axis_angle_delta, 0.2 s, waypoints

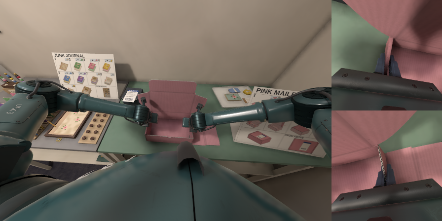R 482 -74 23, 48 3 -88, 6 -100 0, 2. L 462 162 45, 48 4 -88, 6 -100 -1, 12. Base. Head 9 50. Camera 104 12 577, 64 10 -76, 16 -99 0

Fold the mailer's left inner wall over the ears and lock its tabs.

right position: 0.0 -0.1 -0.8; rotation: 0.08 -1.00 -0.04 1.7; gripper: 0.0
left position: 0.0 0.0 -0.1; rotation: 0.70 0.57 -0.43 0.6; gripper: 0.7
base: 0.0 0.0 0.0
